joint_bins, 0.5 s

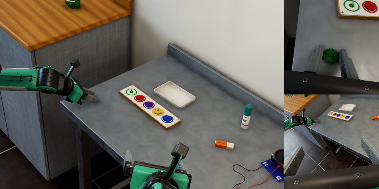R joints 57 20 -23 95 -77 89 -24, 590 -51 334, -12 92 -37, 98 5 -20, 110. L joints -49 35 36 136 13 -58 -132, 341 568 15, 64 45 -62, 57 -82 0, 31. Torso joints 578. Camera 598 -798 1093, -4 79 -61, 100 8 3

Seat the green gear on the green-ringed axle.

128 128 128 128 128 128 128 255 138 154 140 124 155 115 124 50 129
